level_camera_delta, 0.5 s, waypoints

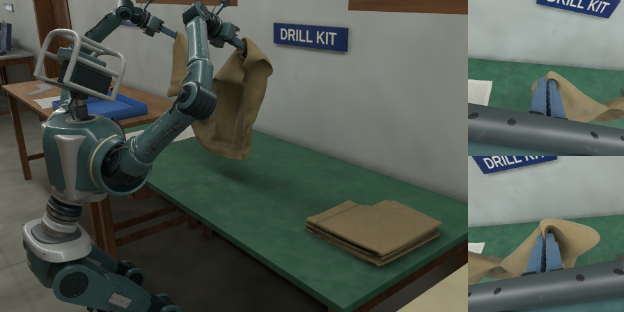R 9 199 1549, 59 50 63, 73 0 -68, 4. L -238 196 1874, 77 51 38, 45 0 -89, 3. Base. Camera 1519, -1 35 94, 100 4 0

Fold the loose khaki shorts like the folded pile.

R456499467500501501498 L455499466501500500497 B500500500
